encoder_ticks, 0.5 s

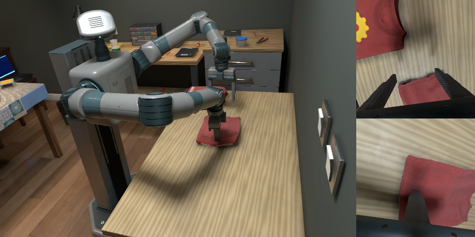R joints 101 16 -110 100 -77 59 68, 562 48 822, -4 24 -97, -18 95 24, 0. L joints 121 54 -121 119 -77 76 151, 517 301 900, 0 0 -100, 100 3 0, 104. Torso joints 590. Base. Camera 883 -962 1572, -39 77 -51, 91 39 -10
3196,2229,802,3182,1173,2718,2822,0,3421,2657,668,3405,1169,2916,3766,104,590,0,0,2048

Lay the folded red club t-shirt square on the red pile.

3204,2231,808,3185,1181,2725,2821,0,3411,2647,676,3383,1176,2919,3705,100,590,0,0,2048
